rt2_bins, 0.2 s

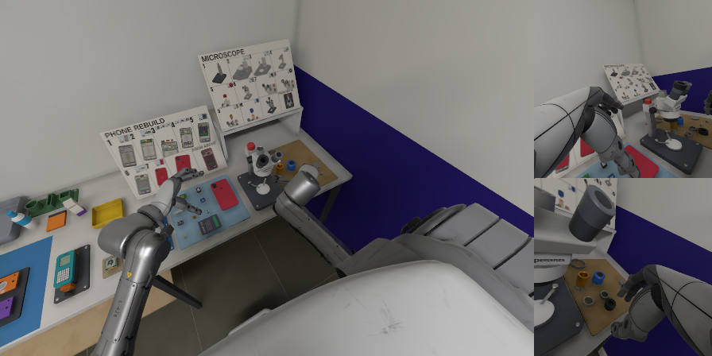R 483 -385 129, 24 -8 -97, 52 -83 20, 47, tips 13 19 134, 26 82 135, 6 83 136, -11 43 71. L 552 -31 223, 19 -66 -73, -80 33 -50, 104, tips 9 10 133, 25 -112 135, 7 -113 135, -11 -113 131. Base. Head -29 50. Camera 121 -38 741, 56 -31 -77, -49 -87 0

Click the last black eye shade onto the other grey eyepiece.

0 143 106 108 134 137 123 138 128 128 128 128 128 128 128 128 128 128 128 128 128 128 128 128 128 128 0 128 128 128 128 128 128 128 128 128 128 128 128 128 128 128 128 128
